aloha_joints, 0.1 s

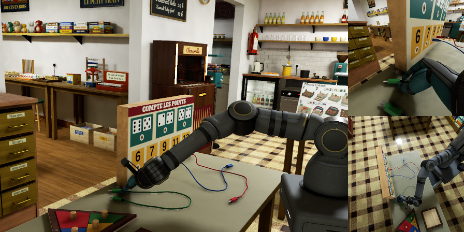R joints 14 80 53 68 59 -78 -5, 677 22 13, 71 -5 -71, -7 -100 0, 3, tips 13 27 103, 13 49 104, 5 37 61. Torso joints 485. Base. Camera 344 946 457, 18 -96 -19, -98 -20 4
[0.239, 1.396, 0.932, 1.180, 1.023, -1.359, -0.079, 0.04, 0.013, 0.027, 0.103, 0.013, 0.049, 0.104, 0.005, 0.037, 0.061, 0.485, 0.000, 0.000, 0.000]

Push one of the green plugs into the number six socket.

[0.244, 1.397, 0.929, 1.185, 1.019, -1.352, -0.079, 0.03, 0.013, 0.027, 0.104, 0.013, 0.049, 0.106, 0.006, 0.037, 0.062, 0.485, 0.000, 0.000, 0.000]
